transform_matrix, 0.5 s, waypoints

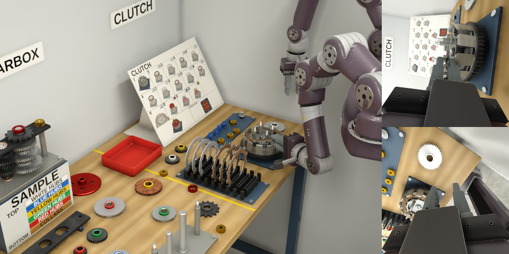R 352 -308 178, 0 0 -100, -88 -47 1, 30. L 358 -90 92, 74 -66 -16, -12 10 -99, 12. Base. Camera 90 1446 1019, 30 -81 -50, -94 -35 0
right matrix: 0.471 -0.882 -0.003 0.352 -0.882 -0.471 -0.005 -0.308 0.003 0.005 -1.000 0.178; gripper: 0.030
left matrix: -0.664 -0.119 0.739 0.358 -0.748 0.104 -0.655 -0.090 0.001 -0.987 -0.158 0.092; gripper: 0.012
base: 0.000 0.000 0.000

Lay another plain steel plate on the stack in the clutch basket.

right matrix: 0.471 -0.882 -0.003 0.352 -0.882 -0.471 -0.006 -0.308 0.004 0.006 -1.000 0.178
left matrix: -0.663 -0.118 0.739 0.348 -0.749 0.103 -0.655 -0.082 0.001 -0.988 -0.157 0.093
